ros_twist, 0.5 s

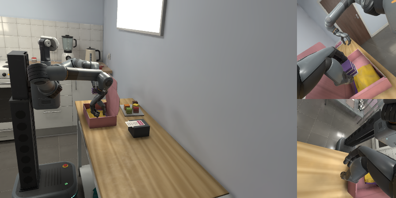R 359 -378 945, 37 -7 -93, -83 42 -36, 26, tips 17 25 123, 25 68 124, 6 68 124, -15 69 121. L 381 -16 988, 1 -29 -96, -2 96 -29, 38, tips 17 -17 124, 26 -72 125, 6 -72 125, -13 -41 61. Base. Camera 138 -1598 1478, 38 87 -32, 92 -37 9

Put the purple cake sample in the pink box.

right_twist: {linear: {x: 0.000, y: 0.000, z: 0.000}, angular: {x: 0.00, y: 0.00, z: 0.00}}
right_gripper: {position: 0.026}
right_thumb: {thumb_x: 0.000, thumb_y: 0.000, thumb_z: 0.000}
right_index: {index_x: 0.000, index_y: 0.000, index_z: 0.000}
right_middle: {middle_x: 0.000, middle_y: 0.000, middle_z: 0.000}
right_ring: {ring_x: 0.000, ring_y: 0.000, ring_z: 0.000}
left_twist: {linear: {x: -0.043, y: -0.199, z: -0.053}, angular: {x: 0.00, y: 0.00, z: 0.00}}
left_gripper: {position: 0.023}
left_thumb: {thumb_x: 0.000, thumb_y: 0.000, thumb_z: 0.000}
left_index: {index_x: 0.000, index_y: 0.000, index_z: 0.000}
left_middle: {middle_x: 0.000, middle_y: 0.000, middle_z: 0.000}
left_ring: {ring_x: 0.000, ring_y: 0.000, ring_z: 0.000}
cmd_vel: {linear: {x: 0.000, y: 0.000}, angular: {z: 0.000}}
